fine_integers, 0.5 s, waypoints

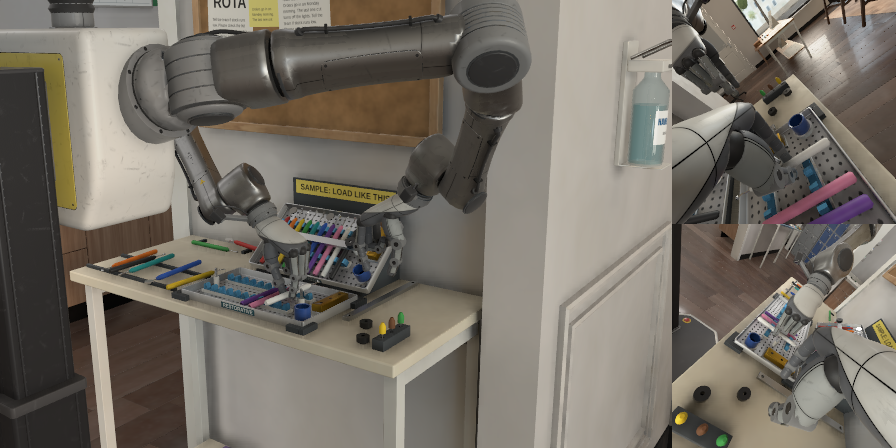R 472 -271 116, 0 0 -100, -1 100 0, 22, tips 14 25 134, 17 78 135, 7 47 80, -11 44 71. L 434 -81 40, 1 -7 -100, -2 100 -7, 0, tips 17 -38 134, 18 -61 136, 7 -49 68, -11 -47 60. Camera -645 -1021 545, 77 59 -25, 60 -80 -1
47224,-27084,11609,140,-31381,-15,2170,1433,2451,13363,1658,7769,13534,674,4712,7980,-1076,4365,7089,43450,-8083,4012,-369,31296,-1121,41,1655,-3827,13389,1777,-6099,13590,682,-4876,6793,-1084,-4685,6034

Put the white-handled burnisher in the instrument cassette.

47212,-27051,11627,147,-31384,7,2147,1477,2428,13374,1652,7685,13527,669,4748,7923,-1129,4347,7033,43514,-8162,2628,-633,31176,-1067,16,1749,-4916,13032,1940,-4955,13199,680,-4872,6775,-1082,-4692,6033
